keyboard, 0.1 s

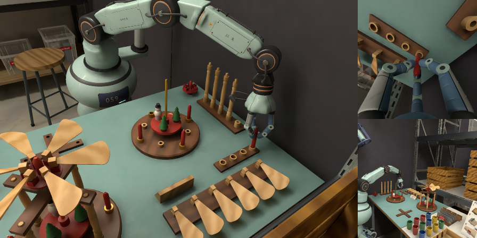R 281 554 634, 3 98 -21, 83 9 56, 9, tips 0 -12 146, 11 6 147, -11 6 146. Base. Camera 1432, 2 62 78, 100 -4 0

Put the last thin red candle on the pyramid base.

> a2 r11 w2 x9
